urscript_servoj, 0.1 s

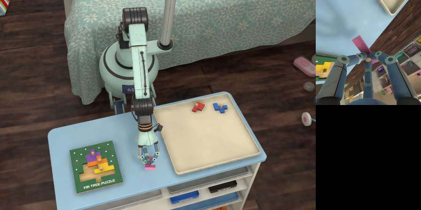R joints 7 24 97 5 21 -17, 599 -73 108, 43 -4 -90, 90 11 43, 8, tips 0 -13 146, 10 5 146, -10 6 146. Torso joints 117. Base. Camera 1436 -276 1453, -63 18 -75, 27 96 1
servoj([0.1232, 0.4151, 1.6994, 0.0883, 0.3653, -0.2911])
rq_move(241)
set_thumb([0.000, -0.013, 0.146])
set_index([0.010, 0.005, 0.146])
set_middle([-0.010, 0.006, 0.146])
set_torso([0.117])
set_base([0.000, 0.000, 0.0000])

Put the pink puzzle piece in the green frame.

servoj([0.2168, 0.4479, 1.6314, 0.1053, 0.4582, -0.0639])
rq_move(255)
set_thumb([0.000, 0.002, 0.138])
set_index([-0.010, -0.006, 0.133])
set_middle([0.011, -0.006, 0.132])
